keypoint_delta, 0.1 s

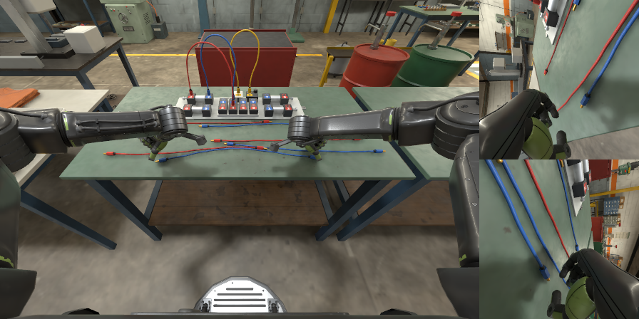R 295 483 448, 62 76 -20, 17 11 98, 13, tips 18 27 106, 17 66 108, 7 43 75, -10 40 66, -21 39 59. L -304 442 411, -59 76 -27, 31 -10 -95, 13, tips 17 -27 106, 18 -67 108, 7 -44 75, -10 -40 66, -21 -39 59. Base. Head 0 49. Camera 526, 0 75 66, 100 0 0

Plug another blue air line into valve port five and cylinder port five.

R501515514500500500500500500t500500500i500500500m500500500r500500499l501500500 L500500500502499495499500503t500501500i500500500m500500500r500500499l501500499 B500500500
